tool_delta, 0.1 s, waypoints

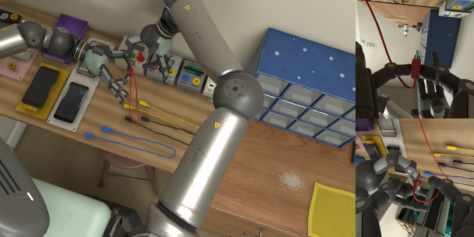R -40 911 554, -48 87 -11, 84 42 -33, 40, tips 0 -30 145, 23 103 129, 0 28 146, -23 103 129. L -60 952 524, 92 26 -30, 31 1 95, 6, tips 0 14 127, 23 -84 143, 0 -10 130, -23 -78 145. Base. Camera 1126, 8 92 37, 100 -9 0

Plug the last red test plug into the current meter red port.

R500500500500500500501t500499500i500500500m500501500r500500500 L500500499500501500494t500489494i500495496m500518488r500500500 B500500500
